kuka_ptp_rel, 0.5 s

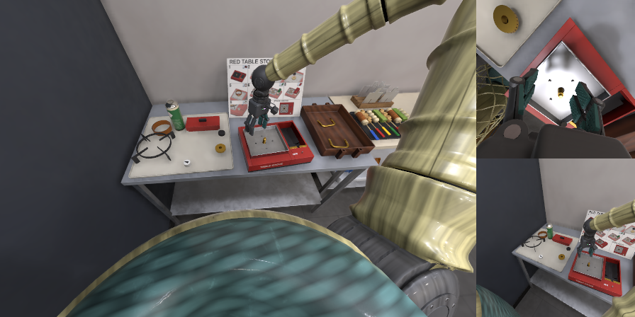R joints 142 36 20 118 -59 -47 22, 650 -277 141, 0 3 -100, 36 -93 -3, 72. Torso joints 614. Head -17 53. Camera 122 -23 654, 58 -18 -80, -30 -95 0

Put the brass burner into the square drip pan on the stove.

PTP_REL {A1 -9.12, A2 -9.24, A3 11.58, A4 -2.63, A5 -2.62, A6 -0.10, A7 -14.73}
GRIP(72.8)
